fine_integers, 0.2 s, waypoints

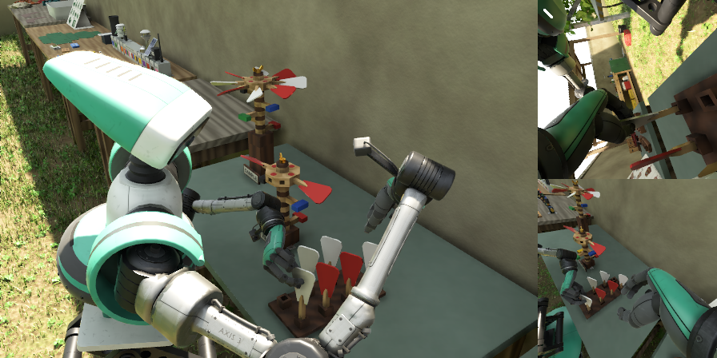R 471 -172 1136, -32 27 -91, 65 76 0, 24, tips 15 27 124, 24 66 125, 7 66 125, -9 40 66, -21 39 59. L 367 -27 889, 59 -63 -50, 71 70 -3, 0, tips 15 -38 124, 24 -52 125, 6 -52 124, -9 -41 58, -21 -40 53. Base. Camera 141 -841 1629, 17 86 -48, 98 -21 -3
47068,-17200,113555,-9427,-25549,-2050,2419,1495,2693,12409,2373,6635,12542,660,6590,12522,-947,3980,6618,-2110,3881,5935,36671,-2653,88851,8087,19740,-5111,0,1510,-3762,12385,2355,-5203,12546,586,-5230,12435,-939,-4051,5819,-2129,-4040,5317,0,0,0

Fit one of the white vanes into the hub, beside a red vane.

47082,-17188,113551,-9427,-25548,-2049,2425,1498,2623,12406,2370,6639,12540,657,6594,12519,-949,3982,6632,-2149,3873,5864,36642,-2647,90433,8093,19736,-5107,0,1696,-4918,11984,2174,-4459,12259,542,-4889,12249,-948,-4060,5785,-2102,-4072,5270,-2,3,4
